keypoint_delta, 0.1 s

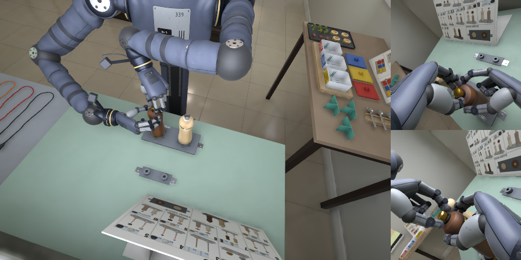R -104 561 439, 86 0 51, 51 -1 -86, 47, tips 15 14 124, 24 75 126, 7 75 125, -10 43 56, -22 41 51. L -102 526 442, -1 100 0, -67 0 74, 24, tips 15 -27 125, 24 -66 126, 6 -66 125, -10 -41 66, -21 -39 60. Base. Camera 711, 7 83 55, 100 -9 0

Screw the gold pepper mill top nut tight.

R500500500507501487492501513t502533492i498483497m499483494r500500500l501499501 L499500500506500495497500504t500494500i500506500m500505500r500500500l500500499 B500500500
